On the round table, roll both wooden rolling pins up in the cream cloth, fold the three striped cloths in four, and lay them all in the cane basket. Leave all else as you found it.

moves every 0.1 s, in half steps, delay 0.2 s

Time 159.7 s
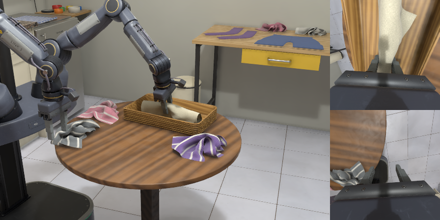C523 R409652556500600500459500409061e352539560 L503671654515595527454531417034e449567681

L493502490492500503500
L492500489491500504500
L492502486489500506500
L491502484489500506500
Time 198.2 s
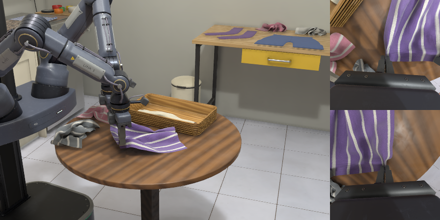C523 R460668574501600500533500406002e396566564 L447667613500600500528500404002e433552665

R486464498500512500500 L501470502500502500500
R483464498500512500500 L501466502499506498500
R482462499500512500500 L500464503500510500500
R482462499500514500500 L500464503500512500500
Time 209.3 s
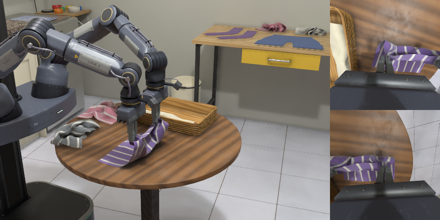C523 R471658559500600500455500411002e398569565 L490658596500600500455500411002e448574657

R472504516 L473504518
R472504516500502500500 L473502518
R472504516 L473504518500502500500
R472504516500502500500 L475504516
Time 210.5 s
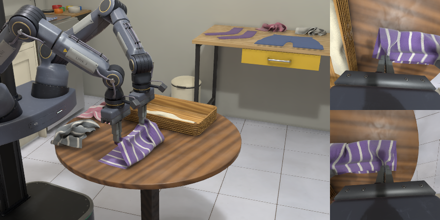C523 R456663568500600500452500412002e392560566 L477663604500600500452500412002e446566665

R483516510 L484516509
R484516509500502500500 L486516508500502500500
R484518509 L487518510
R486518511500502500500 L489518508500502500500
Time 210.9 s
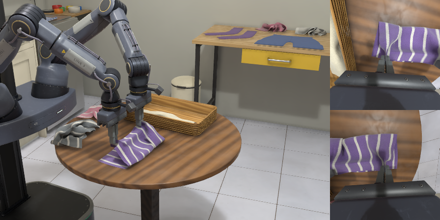C523 R453667570500600500451500413002e391559567 L474666606500600500451500413002e446565666

R486520508 L488518507
R488520507 L489518506500502500500
R489518506 L489518506
R490516507 L492518506
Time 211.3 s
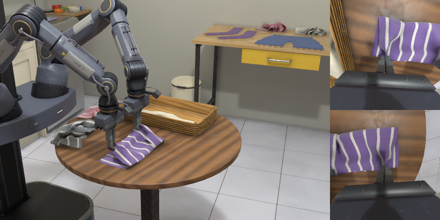C523 R450671572500600500450500414002e392559568 L472670608500600500450500413002e446566666

R491516504 L491518504
R492518503 L492518503
R492518503 L492518503
R492520503 L494518505
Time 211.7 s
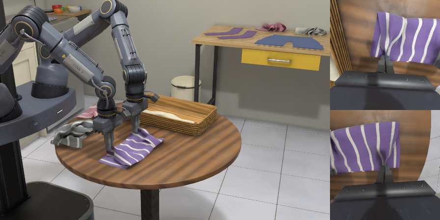C523 R449675572500600500450500414002e393560568 L470675608500600500450500414002e447567666

R494518502 L495516504
R494516502 L494514502
R494512502 L496512501
R496510501 L496508501
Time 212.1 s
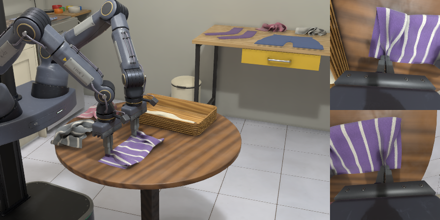C523 R448679573500600500450500414002e394562568 L469678609500600500450500414002e447568665

L498504501
hold
L498500501
hold
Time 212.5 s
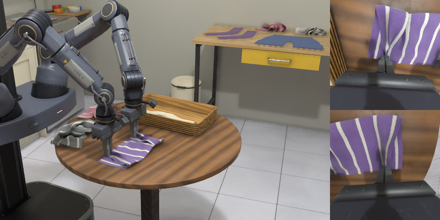C523 R447681573500600500450500414002e395563568 L469680609500600500450500414002e448569664

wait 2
R496498498500500500509 L500498503500502500510
R495500494500500500517 L502498506500502500516
R493500490 L504498509
R493500490500502500522 L504498509500500500523
R493498490 L503498510
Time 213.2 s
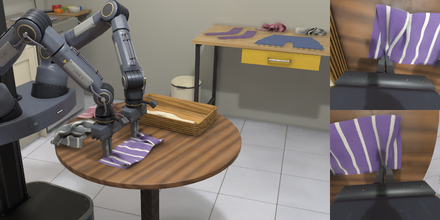C523 R447681572500600500450500414013e395563568 L469680610500600500449500414004e448569664

R494498492500500500508 L502498509499500498508
R494498492 L503500508
R492498493500500500508 L503500508500500500507
R491500492 L504498509
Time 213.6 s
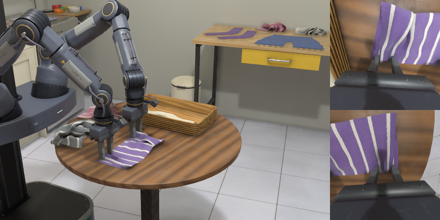C523 R446681570500600500449500414036e394563567 L470680612500600499449500414033e448569666

R493500490499500498508 L504498509500500500508
R493498490 L504498509
R494498492500500500508 L502500509500500500507
R494498492 L502500509
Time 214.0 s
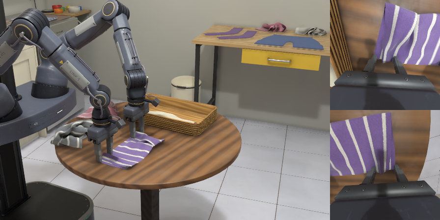C523 R445681569500600500449500414052e394562566 L471680613500600500449500414048e448569667

R494500492 L503500508
hold
hold
hold
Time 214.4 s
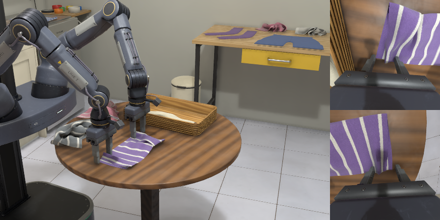C523 R444681567500600500449500414060e393562565 L472681615500600500449500414055e449569668

R497488500 L498488501
R497478500 L500478503
R497466500 L500470503
R498462497 L501466504
R496462495 L501462504
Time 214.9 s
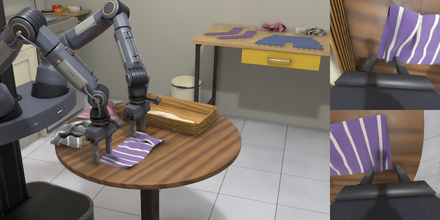C523 R443679567500600500449500414060e392561565 L472679615500600500449500414055e448568669

R495466494 L500460507e493486520
R494470492 L500458513
R494472489500500500503 L501458524
R492472483 L500456537
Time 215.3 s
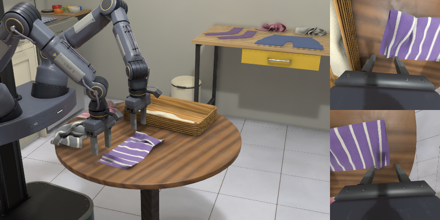C523 R443671566500600500449500414060e388557564 L473671616500600500449500414055e446564672

R492474476 L500454550
R491476472 L500452557
R491478472 L500452560
R491480474 L499456558
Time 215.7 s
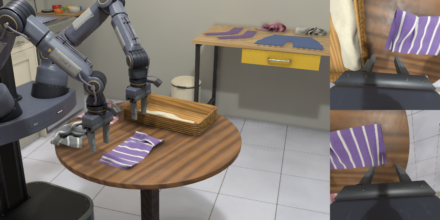C523 R442666562500600500449500414063e384554563 L473663623500600500449500414055e442558680

R492482476500500500503 L499460556
R494484479 L499468546
R496488485 L501476534
R497494492 L499488518
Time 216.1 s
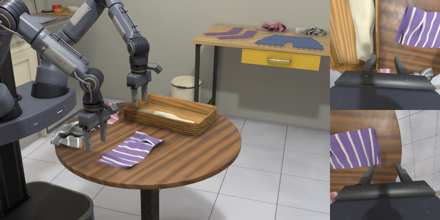C523 R440662557500600500449500414066e380553561 L473654635500600499449499414055e436552690

hold
hold
L498498501
L499498498500500500497
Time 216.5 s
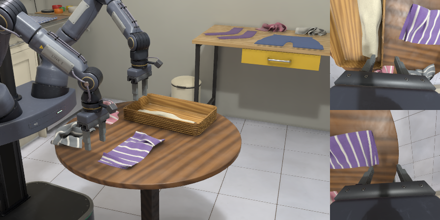C523 R440661555500600500449500414066e379552560 L474651640500600500449500414055e433550693

L501504482
L506510461
L510514443500500500497
L512516429500500500494
L513518420
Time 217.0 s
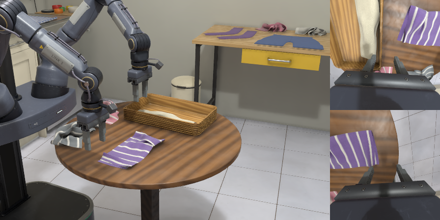C523 R440661555500600500449500414066e379552560 L474652636500600500449499414052e435551690

L513520418499500498497
L515522416e533544438
L516524418499502498497
L514524429
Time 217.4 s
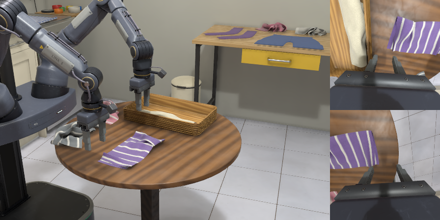C523 R440661555500600500449500414066e379552560 L477656620499600500449499414043e442558678

L515524436
L516524448
L515524456
L514526459
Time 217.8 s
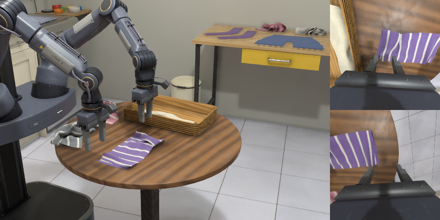C523 R440661555500600500449500414066e379552560 L481661605500600500448499414040e447567666

L514526462
L514526465
L513526468
L513526470
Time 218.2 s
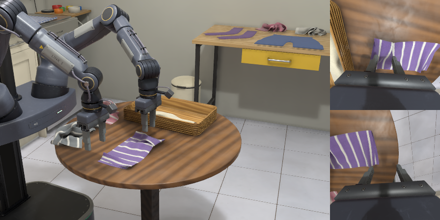C523 R440661555500600500449500414066e379552560 L484666596500600499448499414040e449574658

L511526474
L507524482
L503522490
L500518497
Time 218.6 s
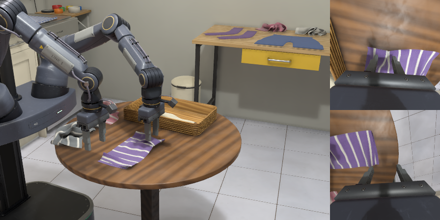C523 R440661554500600500449500414066e379552560 L487672590500600499448499414040e450582651

L500518500
L500518500
L498518501
L498516501
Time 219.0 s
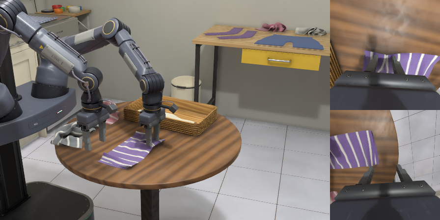C523 R440661554500600500449500414066e379552560 L488677588500600499448499414040e450585649

L498514501
L498510501
L498506501
L498504501
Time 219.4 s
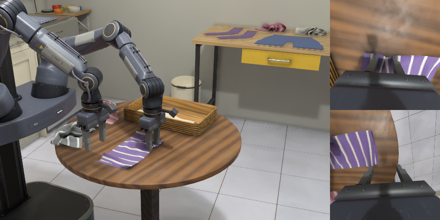C523 R440661554500600500449500414066e379552560 L488680588500600499448499414040e451587649

hold
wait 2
L501500504500500500506
L502500506500500500512
L502500509
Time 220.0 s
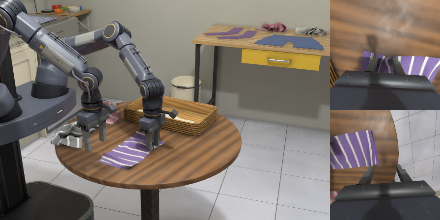C523 R440661554500600500449500414066e379552560 L488681588500600499448499414040e451588648

L502500509500500500519
L503500510
L503500508500500500508
L503500508
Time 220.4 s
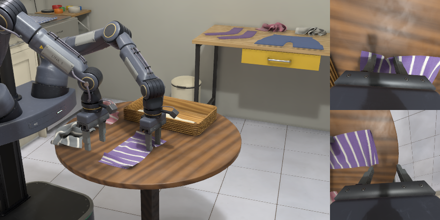C523 R440661554500600500449500414066e379552560 L488681589500600499448499414056e451587649

L503500508500500500507
L504500509
L502500509500500500506
L502500509
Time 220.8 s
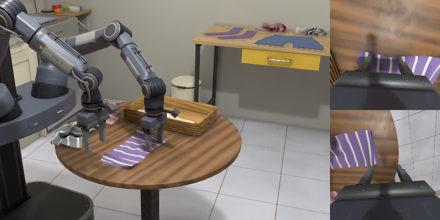C523 R440661554500600500449500414066e379552560 L489681591500600500448499414071e451587650

L503500508
L502500506
hold
hold
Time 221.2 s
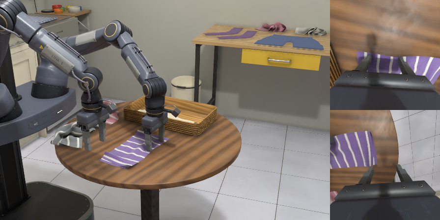C523 R440661554500600500449500414066e379552560 L490681592500600500448500414077e452587651

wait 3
L498494501
L497486502
L496476501
L493470500
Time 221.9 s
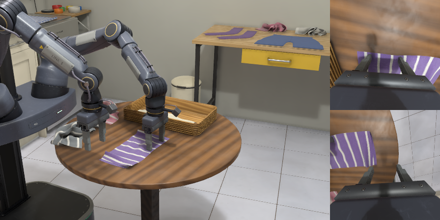C523 R440661554500600500449500414066e379552560 L490681592500600500448500414077e452587651

L492470499
L490472500500500500497e498488507
L486478498e499492506
L479480496500498500500
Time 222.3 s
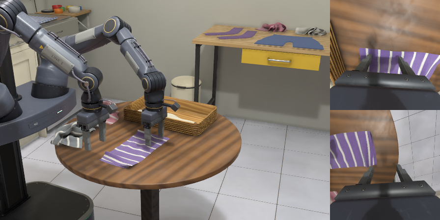C523 R440661555500600500449500414066e379552560 L489676592500600500448500414077e451583652

L467484490
L459486486500496500500
L452488483500496500500
L451488482500496500496
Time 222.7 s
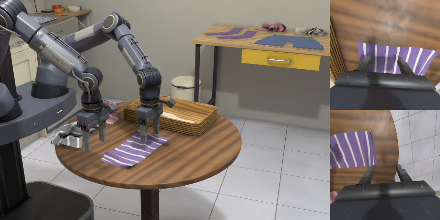C523 R440661555500600500449500414066e379552560 L484672591500600500449500414074e450580653

L451488482500496500500
L456490485
L463492488500498500500
L473494490500498500500
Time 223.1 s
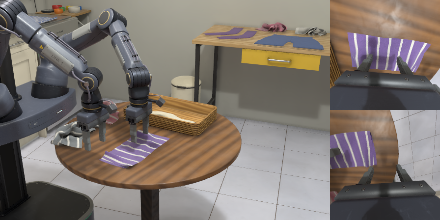C523 R440661554500600500449500414066e379552560 L474670587500600500452500412070e447576651

hold
L494498499500498500497
hold
hold
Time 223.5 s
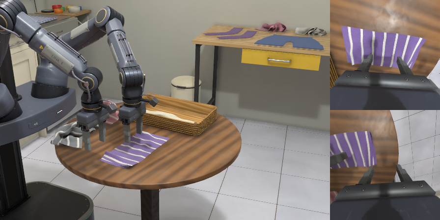C523 R440661554500600500449500414066e379552560 L470669585500600500453500412070e444573650

hold
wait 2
L500504503499502498500
L501510504
L502516503500502500500
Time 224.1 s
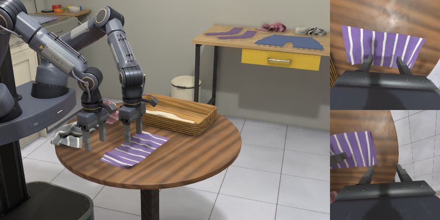C523 R440661554500600500449500414066e379552560 L470669585500600500453500412067e444573649

L502520503500502500500
L504524505500504500500
L502524506
L504526505500504500500
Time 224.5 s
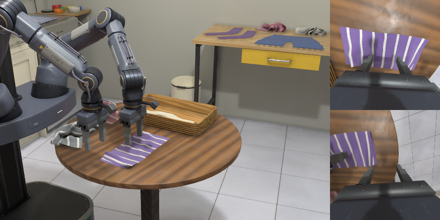C523 R440661554500600500449500414066e379552560 L471672585500600500452500412067e445575649

L501526504
L501524504500502500500
L502520503500502500500
L502516503
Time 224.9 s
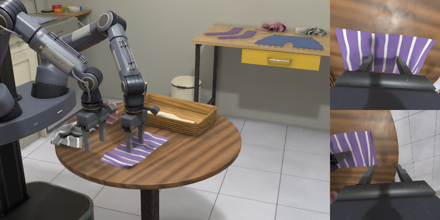C523 R440661554500600500449500414066e379552560 L471678586500600500450500413067e447578648

L501512504500502500500
hold
hold
hold
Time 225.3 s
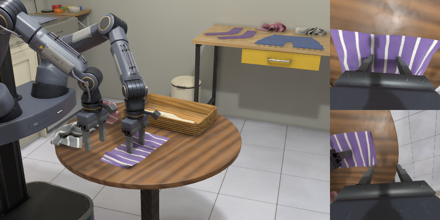C523 R440661554500600500449500414066e379552560 L472681586500600500449500414067e447580648

L500502503500500500496
hold
hold
hold
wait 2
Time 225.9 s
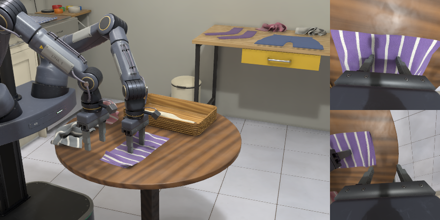C523 R440661554500600500449500414066e379552560 L472681587500600500448500414063e447580648

L500502503500500500495
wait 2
L498502501
L498502501500500500495
hold
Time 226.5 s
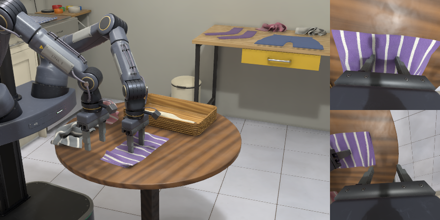C523 R440661554500600500449500414066e379552560 L472681587500600500448500414058e447580648

hold
hold
L498502501500500500494
hold
hold
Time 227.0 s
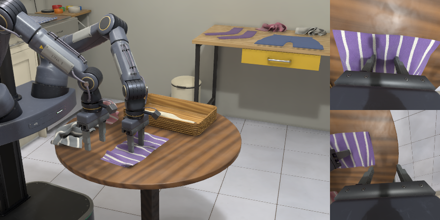C523 R440661554500600500449500414066e379552560 L472681587500600500448500414048e447580648

hold
L498502501500500500495
hold
hold
hold
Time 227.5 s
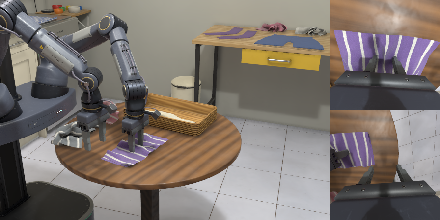C523 R440661554500600500449500414066e379552560 L472681587500600500448500414043e447580648

L500502503500500500495
hold
hold
L498502501
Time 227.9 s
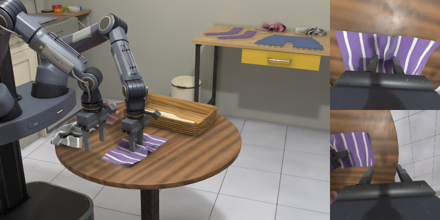C523 R440661554500600500449500414066e379552560 L472681587500600500448500414038e447580648

L498502501500500500495
hold
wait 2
L498502501500500500494
hold
